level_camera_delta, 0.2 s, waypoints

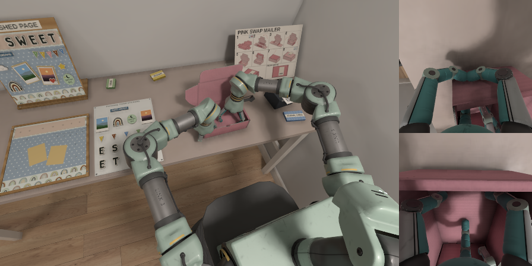R 207 805 592, 0 100 -1, -19 -1 -98, 79, tips 0 -46 146, 44 24 147, -40 23 146. L 65 803 497, -1 98 21, -76 -14 64, 7, tips 0 10 129, 6 0 129, -17 -10 130. Base. Camera 822, 6 85 52, 100 -7 0

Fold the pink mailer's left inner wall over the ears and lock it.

R502518499501499500485t500500500i492499501m501504501 L502504502500500500493t500493496i491503493m509509495 B500500500
